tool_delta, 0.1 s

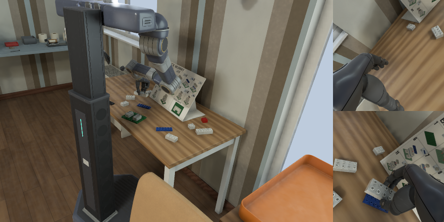R -133 662 1521, 0 100 0, 50 0 86, 26, tips 15 25 124, 24 66 126, 7 67 125, -10 42 56, -22 42 51. L -466 563 1802, 0 100 0, -96 0 -30, 96, tips 15 12 123, 21 -106 124, 4 -106 125, -13 -107 122, -28 -104 102. Base. Camera 765, 3 46 89, 100 -6 0

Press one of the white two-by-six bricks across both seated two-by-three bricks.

R501502501500500500485t503523493i498486496m499489496r500499501l501499501 L498499501 B491497497
